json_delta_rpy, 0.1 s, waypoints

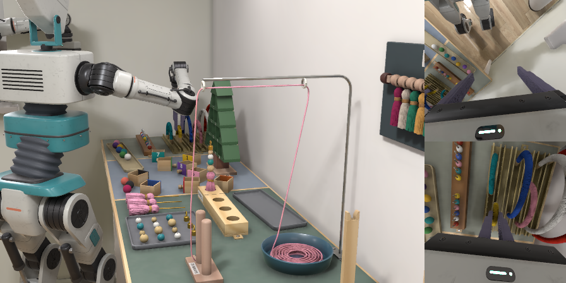R 556 -285 91, 12 8 -99, 57 -82 0, 15. L 420 180 289, 0 0 -100, 0 100 0, 128. Base. Camera -1427 -1182 548, 91 34 -23, 35 -94 0

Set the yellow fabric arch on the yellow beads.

{"right": {"position": {"x": -24.6, "y": 65.5, "z": 20.0}, "rotation": {"roll": 0.3, "pitch": 0.0, "yaw": -0.1}, "grip": 0.07}, "left": {"position": {"x": -0.1, "y": 0.9, "z": 0.0}}, "base": {"forward": 0.7, "left": 0.0, "turn_left": 0.0}}
